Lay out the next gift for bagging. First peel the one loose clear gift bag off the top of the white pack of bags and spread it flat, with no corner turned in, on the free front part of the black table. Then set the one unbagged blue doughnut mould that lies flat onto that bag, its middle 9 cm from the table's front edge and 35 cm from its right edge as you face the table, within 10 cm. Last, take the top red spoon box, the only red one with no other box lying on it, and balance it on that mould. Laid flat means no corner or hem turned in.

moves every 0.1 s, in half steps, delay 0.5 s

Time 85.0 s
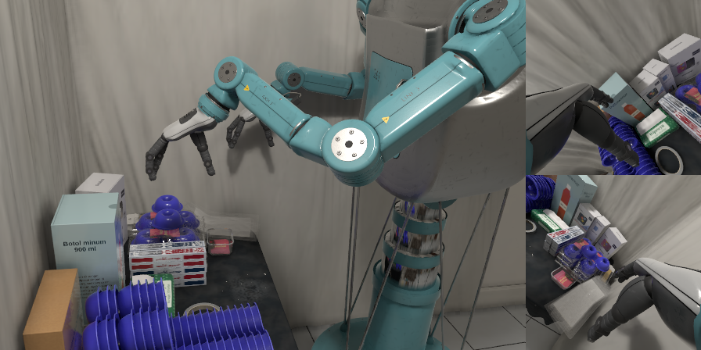C523 R499622587500600500402500479096t515488623i521606624m504606625e590580617 L465601480500600500598500521096t515512623i521394624m504394625e543572439

hold
Rm500498500
Ri498500500m500481499
Ri496500500m500456485
Ri495500500m501445462
Rm502458456
Ri498500500m502482468
Rm501496487
Rm500499494
Ri499499500m500500496
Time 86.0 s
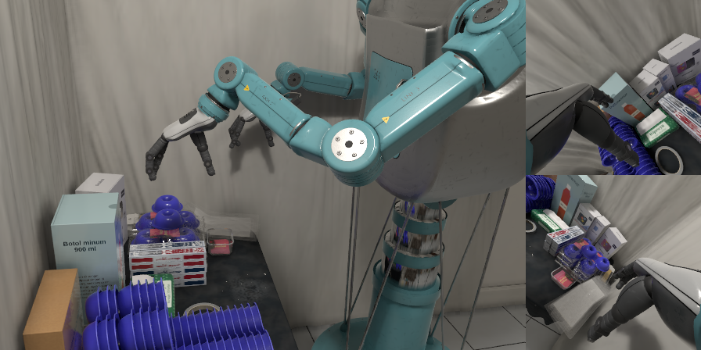C523 R499622587500600500402500479081t515488623i518606624m504562610e590580617 L465601480500600500598500521096t515512623i521394624m504394625e543572439

R507510495500504502500t500506501i499494501 L505488495499500504500
R518526488499512504500t500511501i500489501m500500498 L510466487497500512500
R529538481499520506500t500512501i500486501 L517444480495500520500
R535546478499522508500t500513500i500488500 L522430473495500526500
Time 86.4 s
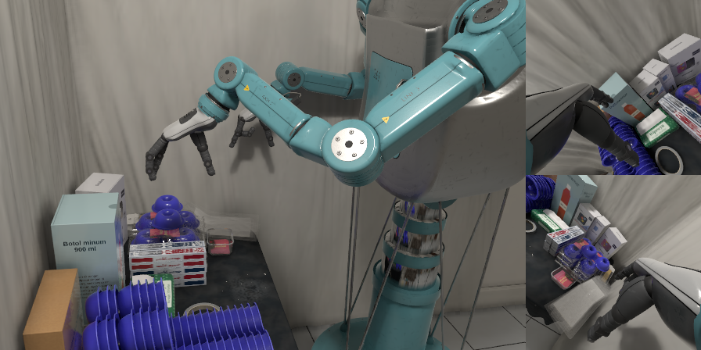C523 R499622587500600500402500479072t515488623i516605624m506544578e590580617 L465601480500600500598500521096t515512623i521394624m504394625e543572439

R533544480499520508500t500505500i500494500 L522422469494500530500
R526536483499518506500t500506500i500497500 L524418469492500529500
R515522490501510504500t500504500i500495500 L524416469492500529500e509488459
R507510495502504502500t500509500i500491500m500500498 L524416467492500529500e510486457
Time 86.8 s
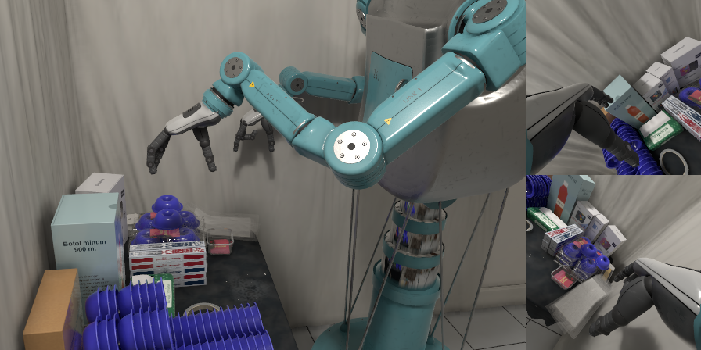C523 R502627585498600500401498487056t515498624i515594625m506544574e596583611 L467594478492600498598508520096t515512623i521394624m504394625e545572435

Rt500502500i500498500m501500500 L524420469492500529500e509486463
Rt500499500i500503500m500500501 L522428473495498526500e508488469
Rm500500501 L515442478495500522500
L510458483496500516500
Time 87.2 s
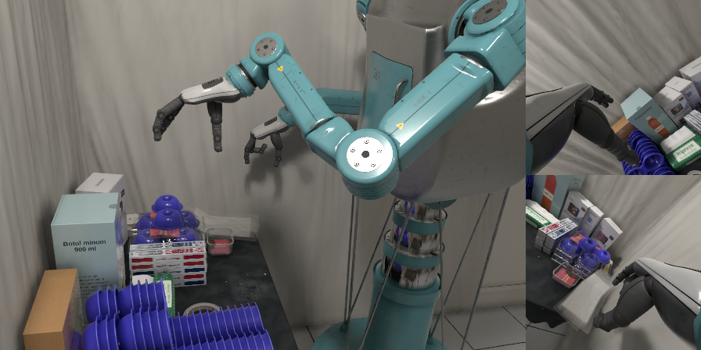C523 R507634581493600500400493500044t515506624i515586625m506544574e605586599 L471576471470595494593531519096t515512623i521394624m504394625e548572426

L507476491497500508500
hold
L500500500500500500500
hold
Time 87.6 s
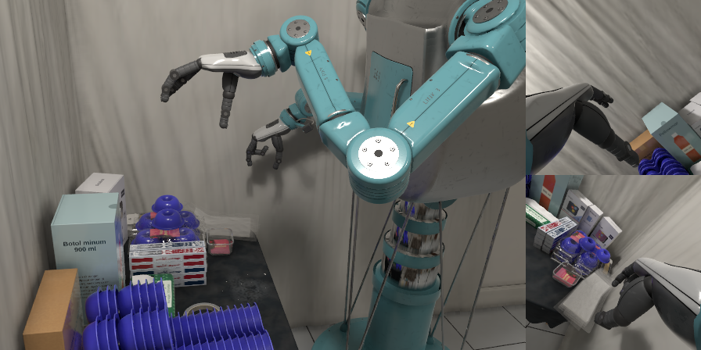C523 R507634581493600500400493500041t515508624i515585625m506544574e606586598 L475561465451587490585550518096t515512623i521394624m504394625e550569419

hold
R500504502 L498506500e501514508
R500518502e500514498 L498518500e503542523
R500534500e501528496 L498534500e504568535
R500546500e501536494 L498548500e505582537
R500554500e501538494 L498556500e509586537
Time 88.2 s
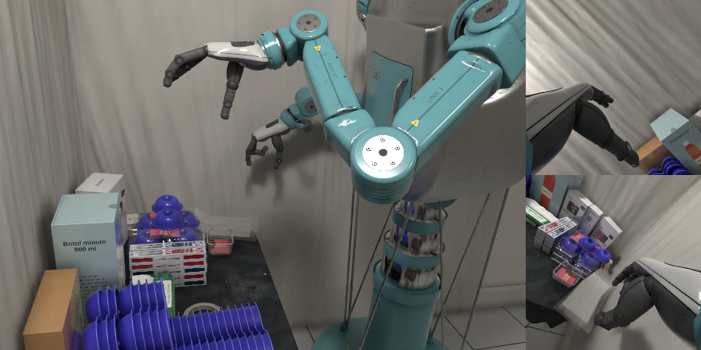C523 R507634581493600500400493500042t515507624i515586625m506544574e606586598 L476557463448585489583553517096t515512623i521394624m504394625e550569418

R500552500e499538494 L500552500e506576533
R500544500e499536496 L500544500e498566528
R500540500e500536498 L500542500e497562526
R500542500e500534498 L500542500e496562528
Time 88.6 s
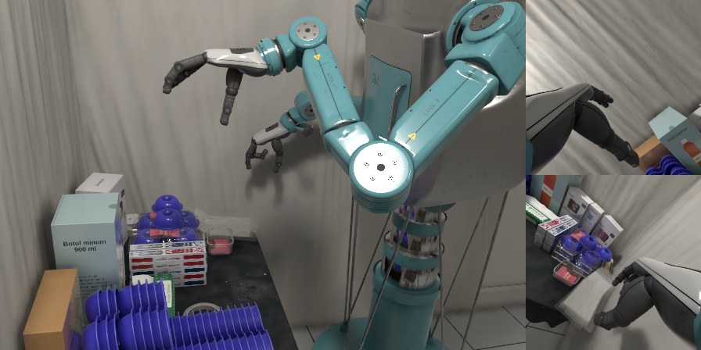C523 R507640581493600500400493500042t515507624i515586625m506544574e606591597 L476563463449585489583552517096t515512623i521394624m504394625e551582423

R500544500e501534496 L500542500e498562530
R500542500e501534496 L500540500e500562532
R500536500e500532498 L502536502e497560538
R500524500e500530500 L502524500e489554541
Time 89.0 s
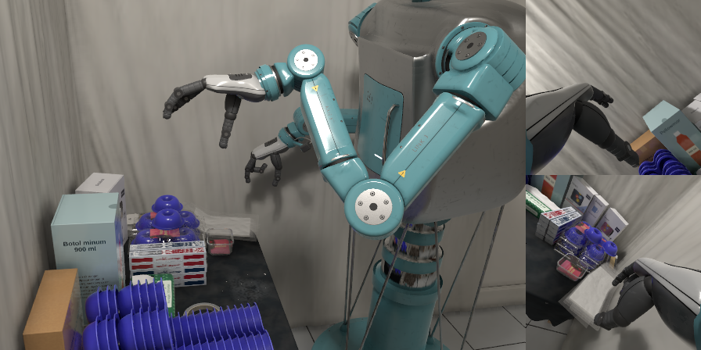C523 R507650581493600500400493500042t515507624i515586625m506544574e606599596 L475574463448585489583553517096t515512623i521394624m504394625e552597430

Re500518500 L502510500e493536539
R500502500 L502500500e501514524
hold
hold
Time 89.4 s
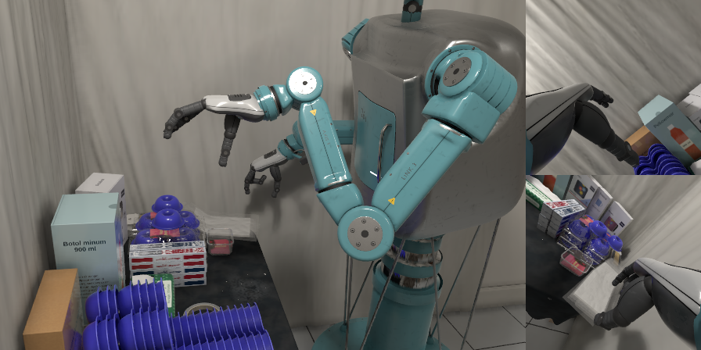C523 R507660581493600500400493500042t515507624i515586625m506544574e606607596 L475583463448585489583553517096t515512623i521394624m504394625e552611437

hold
R498512500499496506500
R498522502498492514500
R498530502499488520500
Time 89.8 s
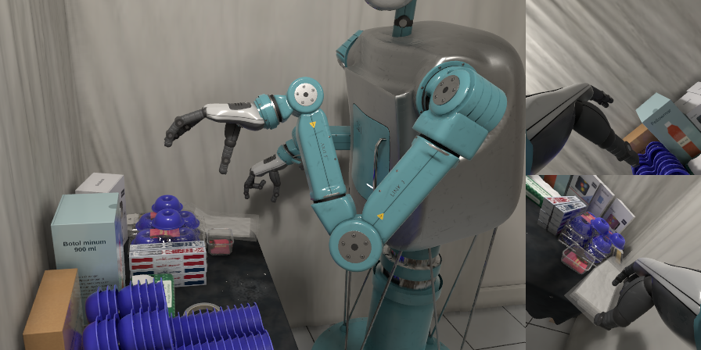C523 R507661581492600500400492500042t515507624i515586625m506544574e606609596 L476584464448585489583553517096t515512623i521394624m504394625e551615442

R498536504499486524500
R498542504499484526500
R498544504498482528500
R495546505498484528500
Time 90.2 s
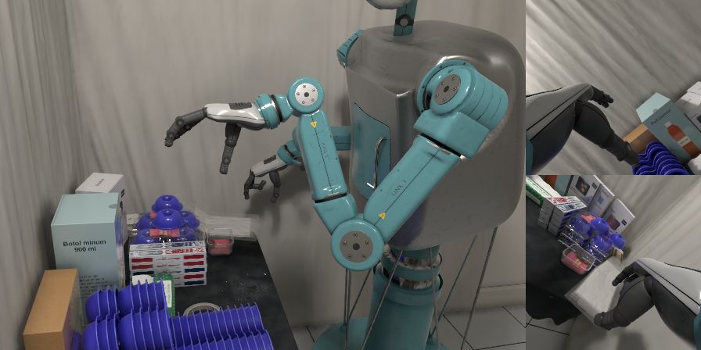C523 R507663581489599500401489498042t515507624i515586625m506544574e607608596 L476585463448585489583553517096t515512623i521394624m504394625e551615442

R495548505498486528500
R494552503494490528500
R492554501493494523500
R492548499492500519500
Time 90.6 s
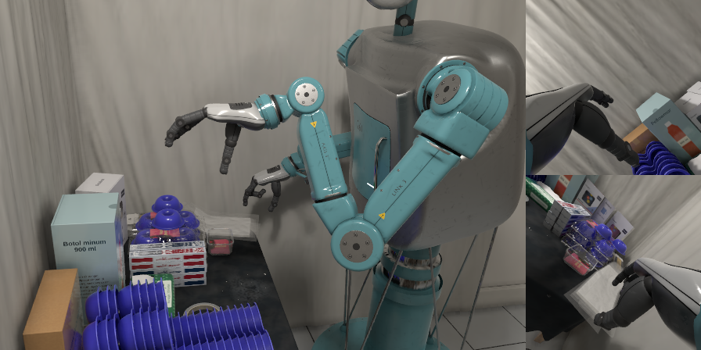C523 R506671582472596497405472487043t515507624i515586625m506544574e607605600 L476585463448585489583553517096t515512623i521394624m504394625e551615442

R494538499492502513500
R496522499
R498506500
hold
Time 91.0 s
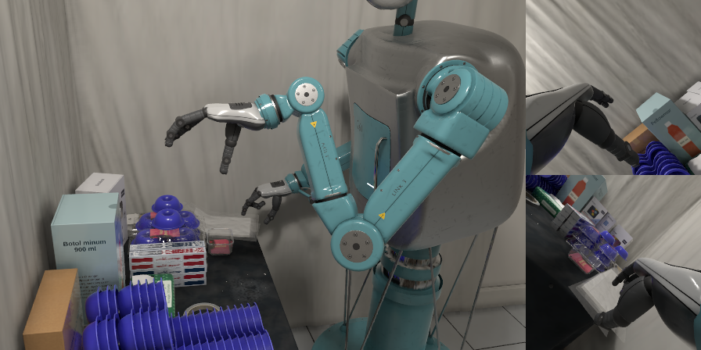C523 R504682583454588492414453480043t515507624i515586625m506544574e601608602 L476585463448585489583553517096t515512623i521394624m504394625e551615442

hold
hold
R500504500
R500508500
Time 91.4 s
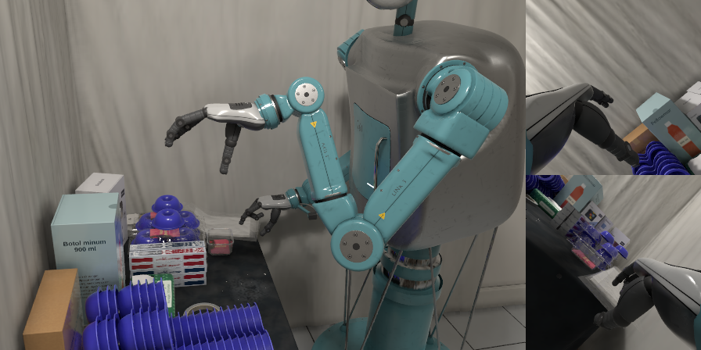C523 R502688582447584489418446483043t515507624i515586625m506544574e597611600 L476585463448585489583553517096t515512623i521394624m504394625e551615442

R498510500
R498510500
R500508500
R502508500
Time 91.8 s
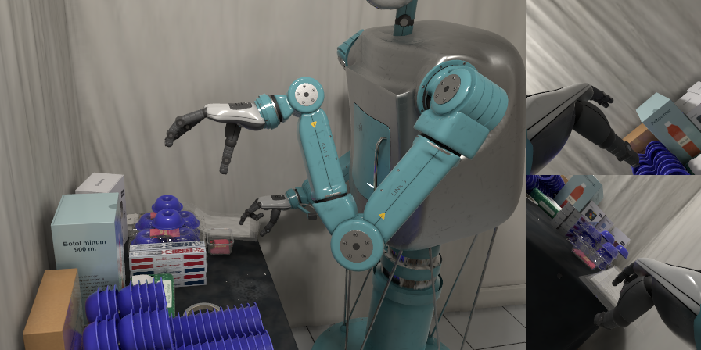C523 R502688582447584489418446483043t515507624i515586625m506544574e597611600 L476585463448585489583553517096t515512623i521394624m504394625e551615442

R502510500
R500500500500500500500
hold
Ri500497501
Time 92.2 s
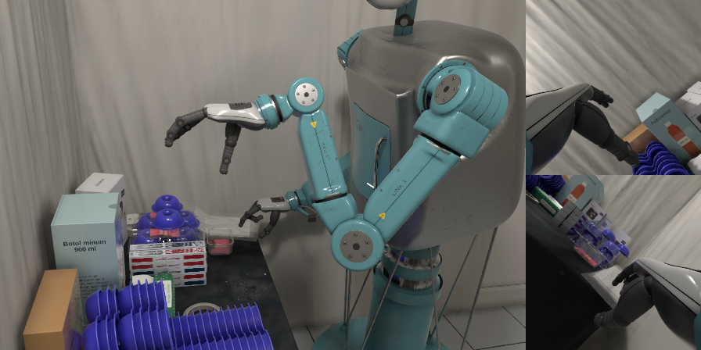C523 R502690582447584489418446483043t515507624i515587625m506544574e596612600 L476585463448585489583553517096t515512623i521394624m504394625e551615442

hold
Ri501497500
hold
hold
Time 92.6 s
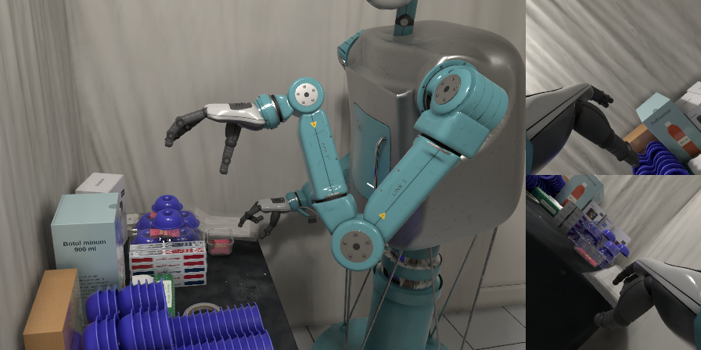C523 R502690582446584489418445483043t515507624i515587625m506544574e596612600 L476585463448585489583553517096t515512623i521394624m504394625e551615442

R506502501i500498500
R512502503
R520502505
R526502505
R530502506
R530502506
R526502505
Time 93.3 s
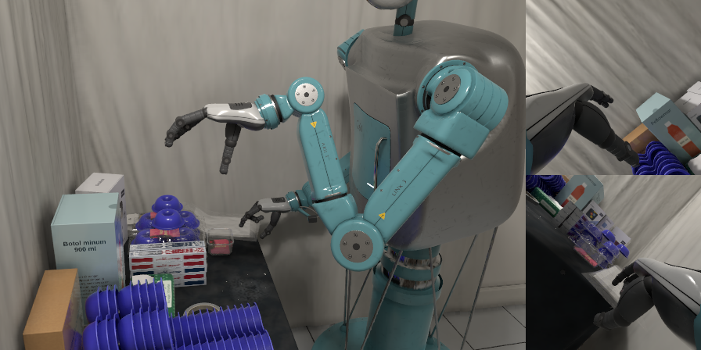C523 R503690582446584489418445483043t515507624i515587625m506544574e597612600 L476585463448585489583553517096t515512623i521394624m504394625e551615442

R520502505
R510502503
Ri500497501
hold
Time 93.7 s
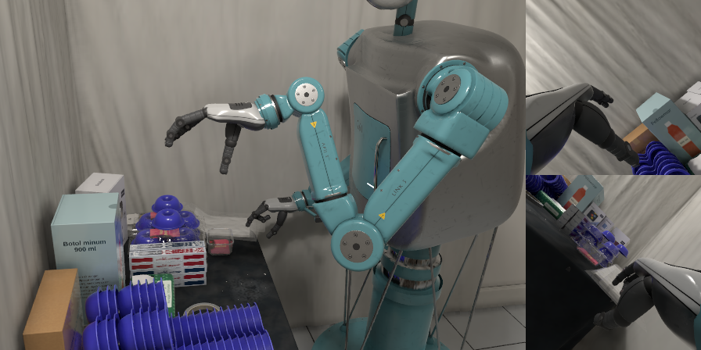C523 R509690584446584489418445483043t515507624i515587625m506544574e600610600 L476585463448585489583553517096t515512623i521394624m504394625e551615442

hold
R500502500i500496500
hold
hold
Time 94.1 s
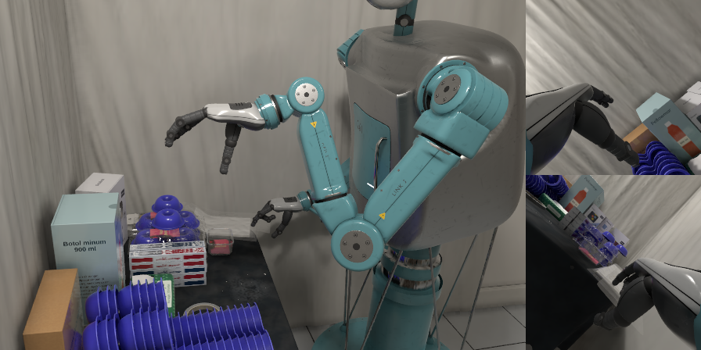C523 R512690584446584489418445483043t515507624i515587625m506544574e602609600 L476585463448585489583553517096t515512623i521394624m504394625e551615442

hold
R498500498498504504500t500505500i500495500
R499498496497508508500i500493500
R501498494498510512500i500496500
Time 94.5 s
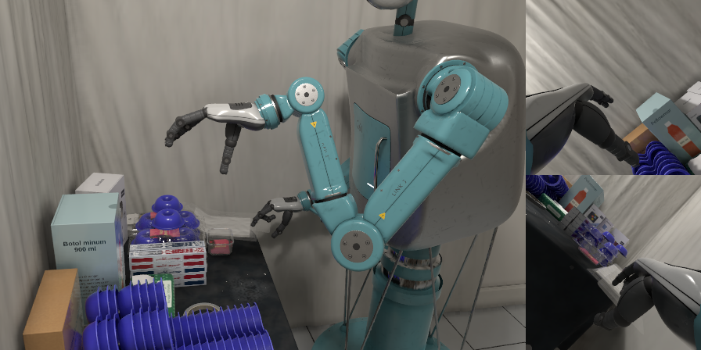C523 R512690584446583489418445483043t515507624i515587626m506544574e602609600 L476585463448585489583553517096t515512623i521394624m504394625e551615442

R504498497498510516500t500504500i500495500
R508498497498510518500i500495500
R511498495497512520500t500506500i500495500
R511500495497514520500t500509500i500495500
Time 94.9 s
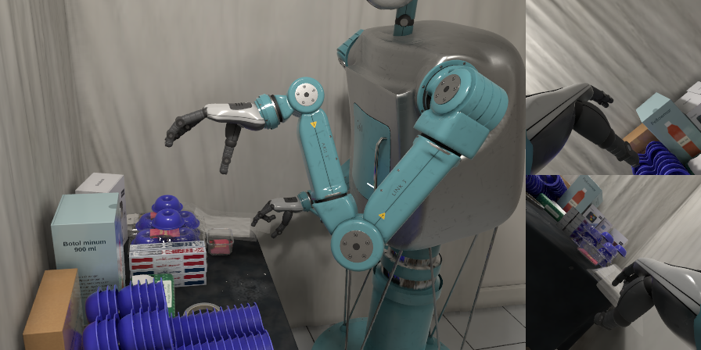C523 R512690584444582489419442486038t515510624i515583626m506544574e602610598 L476585463448585489583553517096t515512623i521394624m504394625e551615442

R508500497497514522500t500506500i500494500
R504500499499514522500i500494500
R501502496499514522500t500503500i500494500
R499502496499514522500t500504500i500494500
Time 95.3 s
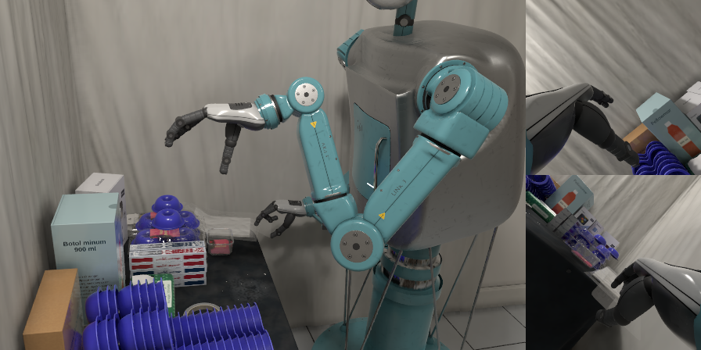C523 R513689583433574493427432493031t515514624i515577626m506544574e603613591 L476585463448585489583553517096t515512623i521394624m504394625e551615442

R496500498501514520500t500506500i500494500
R494500497501514520500i500494500
R495500495501514520500t499506500i500494500
R494500497502512518500i500495500
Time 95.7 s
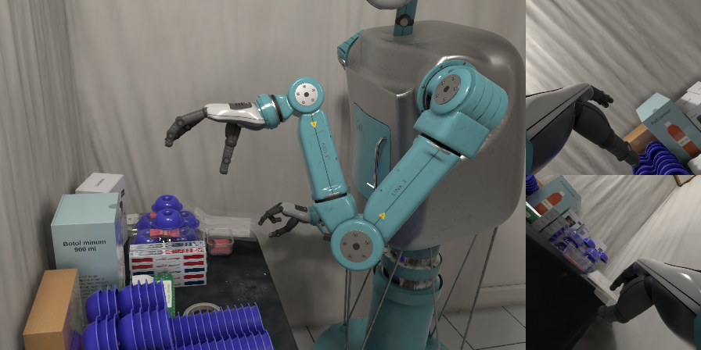C523 R514689583421562500438421501021t515520624i515571626m506544574e599617583 L476585463448585489583553517096t515512623i521394624m504394625e551615442

R494500499502512514500t500504500
R494494499502510512500t500504500
R494490497500508512500t500502499i500496499
R496492499t500506499i501492498m500500499
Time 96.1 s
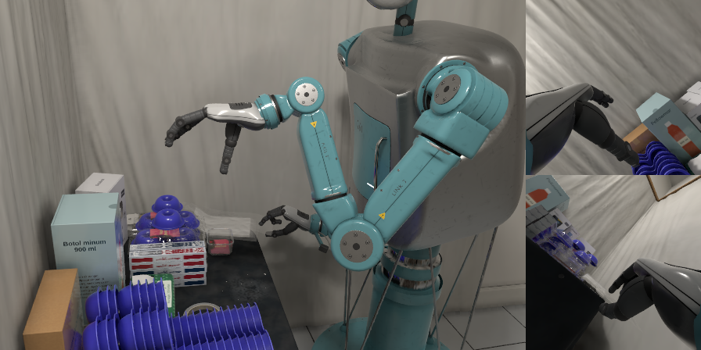C523 R512688582413548509452412505012t515526624i515564626m506544574e591622577 L476585463448585489583553517096t515512623i521394624m504394625e551615442

Rt500502500i500501500m500500501
R500500500i500503500m500500501
Rt500500501i500500501m500500501
Rt500504500i500496500m500500499
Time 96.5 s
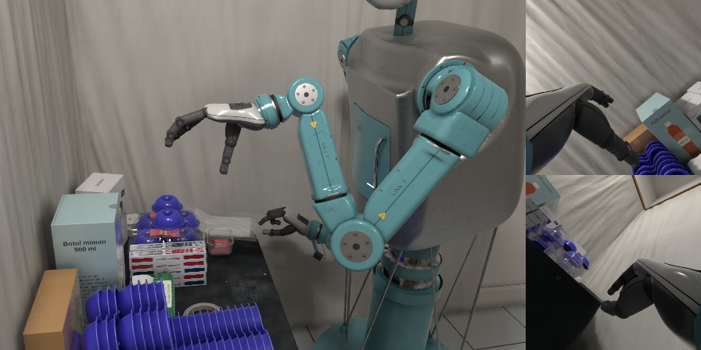C523 R511687582409539516462408507005t515531624i516560626m506544574e584624573 L476585463448585489583553517096t515512623i521394624m504394625e551615442

Rt500505500m500500499
Rt500506500i501494500
Rt500505500
Rt500505500i501495499
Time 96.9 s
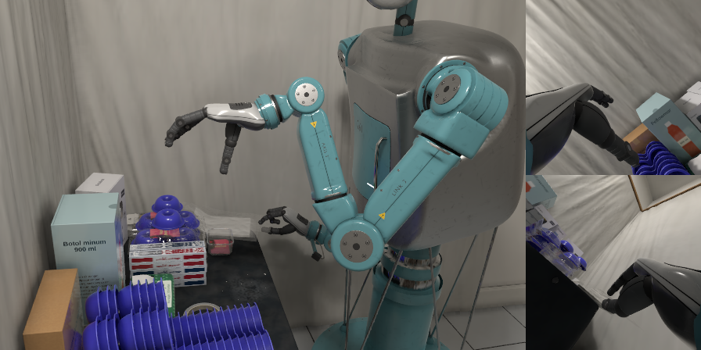C523 R511686582409538516463408508003t515533624i516559625m506544575e584624573 L476585463448585489583553517096t515512623i521394624m504394625e551615442

Rt500506500i501493498
Rt500507499
Rt501505498i501495498
Rt501511496i502489496m500500498
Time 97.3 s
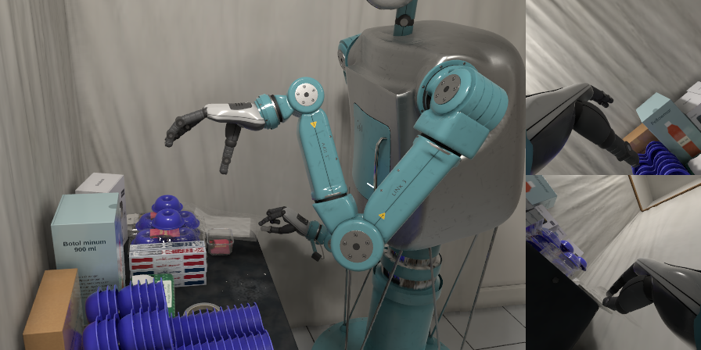C523 R511686582409538516463408508000t515539625i516554626m506544574e584624573 L476585463448585489583553517096t515512623i521394624m504394625e551615442

Rt502516494i503484494m500500497
Rt501520494i502484494m500500497
R500496500m500500497
R502472498m500500497
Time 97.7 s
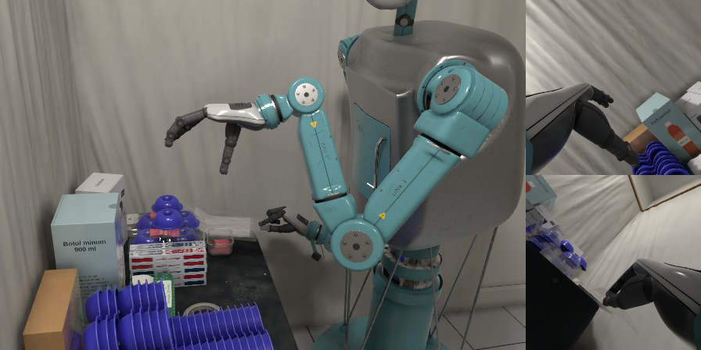C523 R511686582409538516463408508000t515539626i517553626m506544574e584624573 L476585463448585489583553517096t515512623i521394624m504394625e551615442

R504442497502500500500m500500497
R505414495501500504500m500500497e592460520
R499400494501500506500m500500497e582456539
R497398494501500508500m500500497e564458550
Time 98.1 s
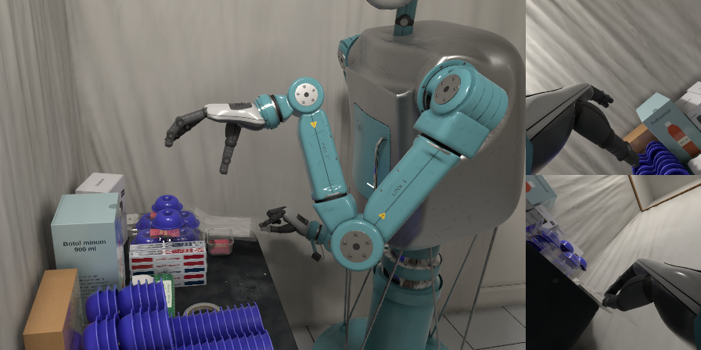C523 R511686582409538516463408508000t514538626i518551626m506544571e584624573 L476585463448585489583553517096t515512623i521394624m504394625e551615442

R495402493501500510500m500500497e544462554
R495422495501500508500e526470546
R496446498501500506500m500501498e514480534
R498472498e505490521
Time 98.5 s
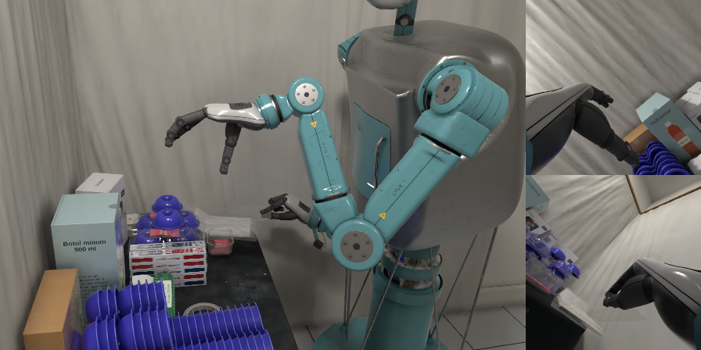C523 R511670581409537517464407507000t513539626i517552626m506544567e602616577 L476585463448585489583553517096t515512623i521394624m504394625e551615442

Re499498508
hold
hold
hold
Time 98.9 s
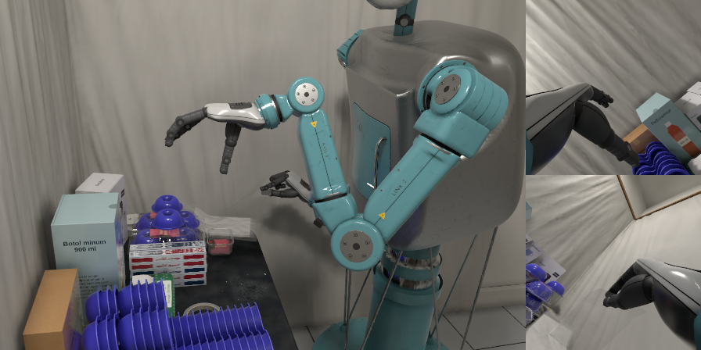C523 R510653580407532517468405506000t513539626i517551626m506544564e610610586 L476585463448585489583553517096t515512623i521394624m504394625e551615442

hold
hold
hold
hold
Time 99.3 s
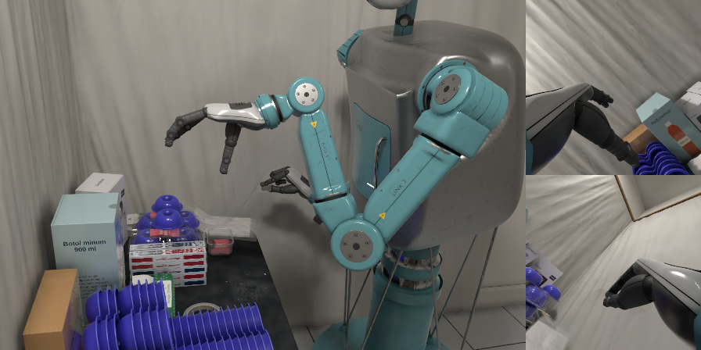C523 R510651580407531517469405506000t513539626i517551626m506545563e610609587 L476585463448585489583553517096t515512623i521394624m504394625e551615442

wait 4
R503490494499490504500e497494524
R507480491499482506500e495488540
R510472487499474510500
R512466481497468512500
R513464479496466514500
R510462481498466514500
R510462481498466514500
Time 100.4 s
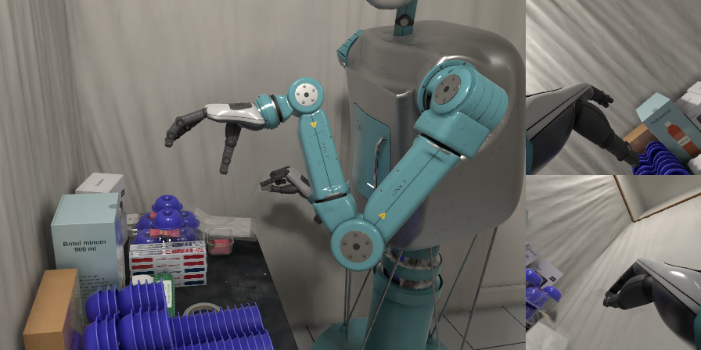C523 R510650579405530513471405505000t513539626i517551626m506545563e609608592 L476585463448585489583553517096t515512623i521394624m504394625e551615442

R512462481496464514500
R511462479496464514500
R507466475496464514500
R504470468498464512500
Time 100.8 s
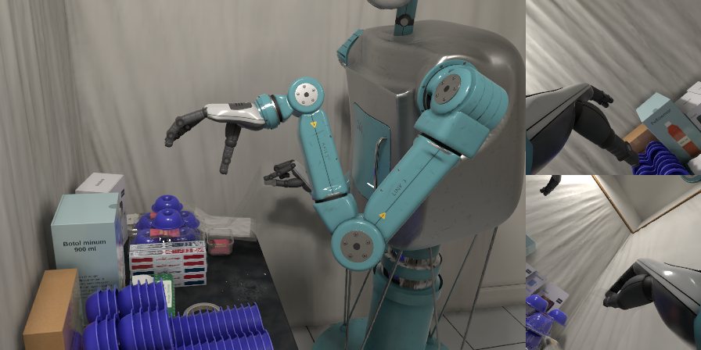C523 R513642574403521490478402501000t513539626i517551626m506545563e607604602 L476585463448585489583553517096t515512623i521394624m504394625e551615442

R503474460499464510500
R499482445497464508500
R492492433497464506500
R488500422500462502500
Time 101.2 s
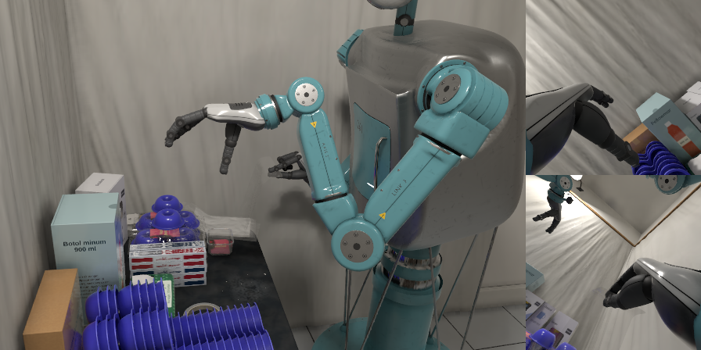C523 R515634569407512465488401498000t513538626i517551626m506545563e602601612 L476585463448585489583553517096t515512623i521394624m504394625e551615442

R485506415500462500500
R485508411500462500500
R485508409500462500500
R483506411500462500500
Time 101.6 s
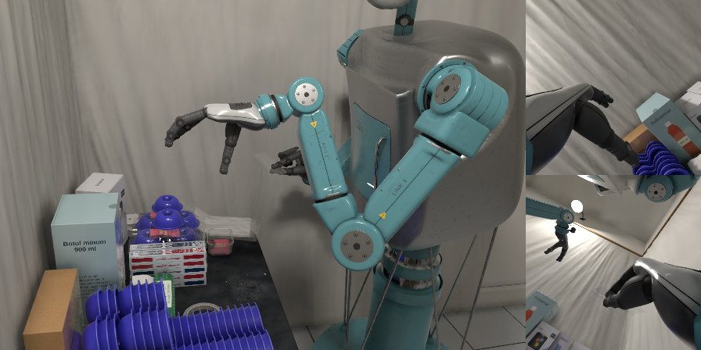C523 R516629558419505441495400498000t513538626i517551625m506545563e593602616 L476585463448585489583553517096t515512623i521394624m504394625e551615442

R483508411502462500500
R483512413504462499500
R482518421506464497500
R478536449513468496500
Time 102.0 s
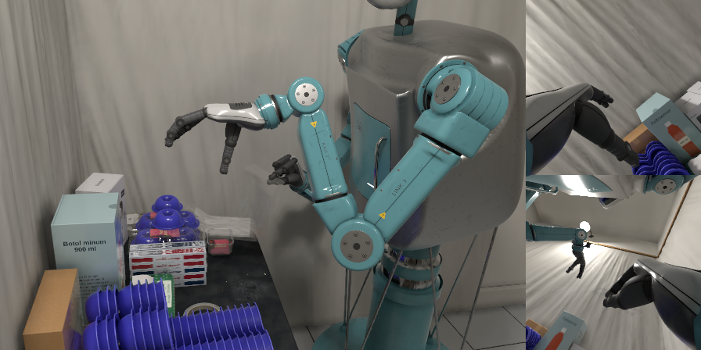C523 R513630539439504421497400497000t513538626i517551625m506545563e580610613 L476585463448585489583553517096t515512623i521394624m504394625e551615442

R478556481523474495500
R482566514529482494500
R484570534531490492500
R485572542531494494500
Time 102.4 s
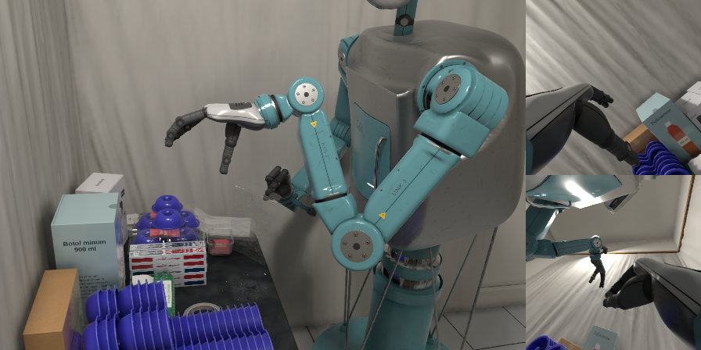C523 R510632519463505407498400496000t513538626i517551625m506545563e564616606 L476585463448585489583553517096t515512623i521394624m504394625e551615442

R487572543529496494500
R487564537525496495500
R492558529523498497500
R493552525519500496500
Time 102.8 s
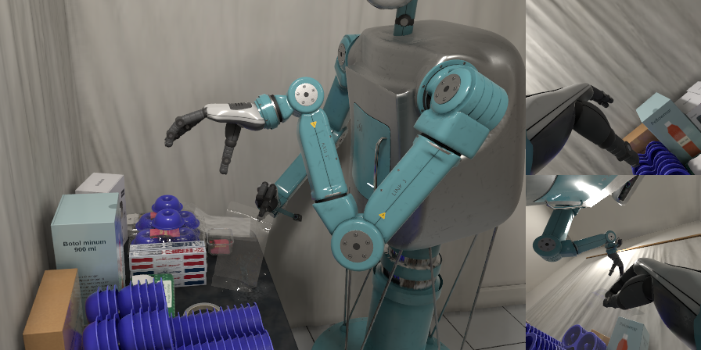C523 R507645517479522405495402479000t513538626i517551625m506545563e554615606 L476585463448585489583553517096t515512623i521394624m504394625e551615442

R493552523517500496500
R493552521516500498500
R495552520516500498500
R495550520514500498500
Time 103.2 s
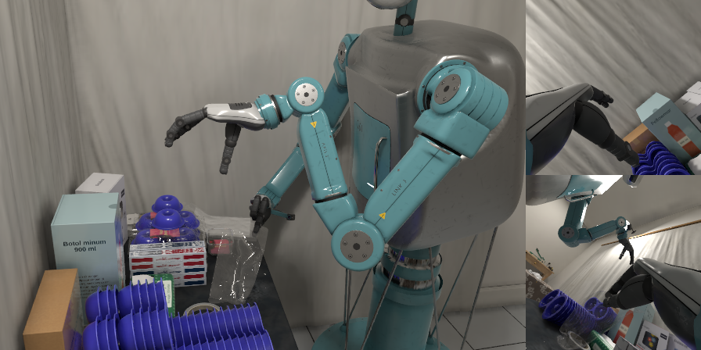C523 R504660525484541410492409460000t513538626i517551625m506545563e550614607 L476585463448585489583553517096t515512623i521394624m504394625e551615442

R495550520514500498500
R495548520514500498500
R496540516512500498500
R497524510
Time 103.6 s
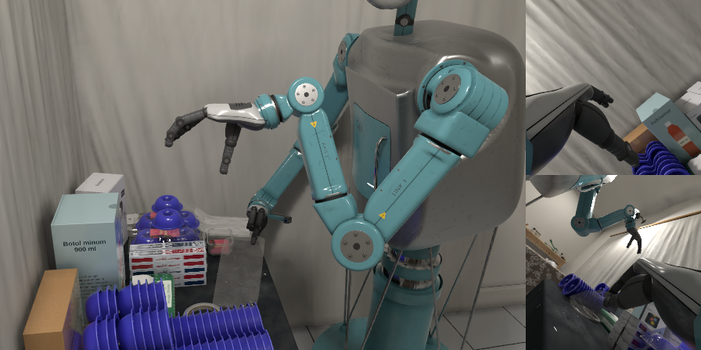C523 R503672531485552416490415449000t513538626i517551625m506545563e548615605 L476585463448585489583553517096t515512623i521394624m504394625e551615442

hold
hold
hold
hold
